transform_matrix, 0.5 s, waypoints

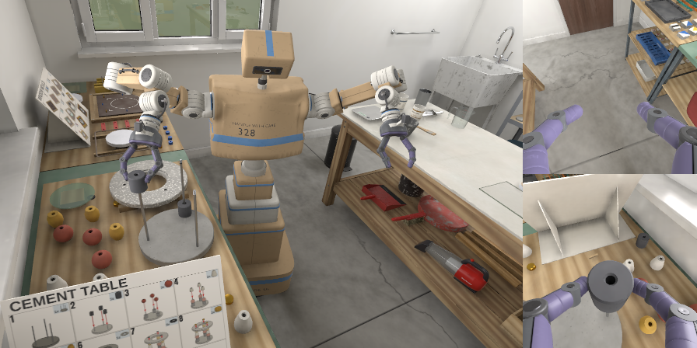R 498 -434 1077, 74 -19 -64, -25 -97 0, 41, tips 0 -29 146, 0 29 146. L 511 375 1105, 77 -1 -64, -1 -100 0, 60, tips 0 38 146, 0 -38 146. Base. Camera 1254 -255 1634, -79 19 -59, 17 98 8
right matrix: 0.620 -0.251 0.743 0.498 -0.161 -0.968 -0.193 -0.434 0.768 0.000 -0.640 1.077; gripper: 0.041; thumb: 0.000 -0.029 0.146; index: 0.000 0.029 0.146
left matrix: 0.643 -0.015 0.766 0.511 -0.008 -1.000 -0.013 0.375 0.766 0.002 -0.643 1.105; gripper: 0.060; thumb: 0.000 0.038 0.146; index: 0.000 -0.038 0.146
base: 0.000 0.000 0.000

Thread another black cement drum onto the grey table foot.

right matrix: 0.621 -0.251 0.743 0.498 -0.161 -0.968 -0.193 -0.435 0.767 0.000 -0.641 0.979; gripper: 0.026; thumb: 0.000 -0.007 0.138; index: 0.000 -0.004 0.134
left matrix: 0.643 -0.015 0.766 0.511 -0.008 -1.000 -0.012 0.375 0.766 0.002 -0.643 1.105; thumb: 0.000 0.039 0.146; index: 0.000 -0.039 0.146
